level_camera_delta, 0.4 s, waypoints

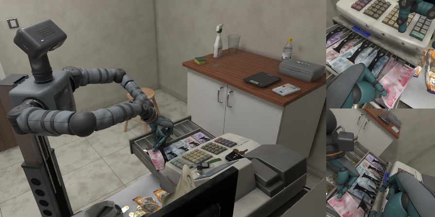R -31 694 959, 0 100 0, 84 0 55, 30, tips 15 16 124, 15 78 126, 6 43 74, -10 40 66, -21 39 60. L -73 821 1027, -34 73 -59, -94 -32 15, 0, tips 5 -46 124, 18 -41 122, 6 -47 63, -10 -43 56, -22 -42 51. Camera 922, -2 50 87, 100 4 0

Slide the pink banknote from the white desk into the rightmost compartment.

R500500500500500500501t500499500i500500500m500500500r500500500l500500499 L499498502501489499500t511486496i501507497m501502500r500500501l500500500
